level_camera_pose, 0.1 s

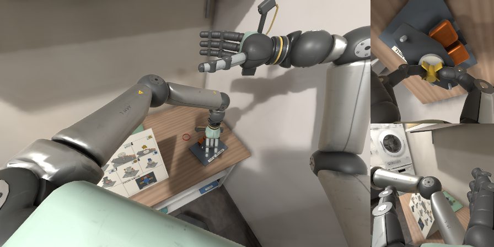R 50 135 347, -99 7 9, 9 2 100, 126, tips 0 -75 145, 23 74 147, 0 74 147, -23 74 147. L 146 663 430, 1 100 -2, 8 2 100, 23, tips 0 20 126, 23 -103 129, 0 -20 128, -23 -102 130. Base. Camera 739, 0 76 65, 100 0 0
R513534337401507509509502600126t500500500i500500500m500500500r500500500 L537666357501600498508502600023t500500500i500500500m500500500r500500500 B500500500

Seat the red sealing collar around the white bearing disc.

L536671357500600497508503600020t500499502i500503502m500505500
